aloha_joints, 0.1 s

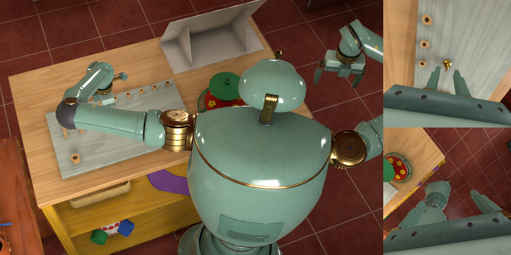R joints 123 57 -82 126 -110 133 -155, 340 -233 1170, 0 -1 -100, 0 -100 1, 110. L joints 71 91 -90 98 107 -75 -32, 353 546 858, 1 1 -100, -88 -48 -1, 32. Torso joints 325. Camera -683 128 2393, 54 5 -84, 12 -99 2
[1.243, 1.582, -1.563, 1.717, 1.864, -1.315, -0.552, 0.29, 2.148, 1.001, -1.427, 2.205, -1.912, 2.321, -2.705, 1.00, 0.325]

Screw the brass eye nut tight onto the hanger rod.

[1.239, 1.579, -1.567, 1.714, 1.859, -1.305, -0.556, 0.29, 2.147, 1.001, -1.427, 2.205, -1.912, 2.321, -2.705, 1.00, 0.325]
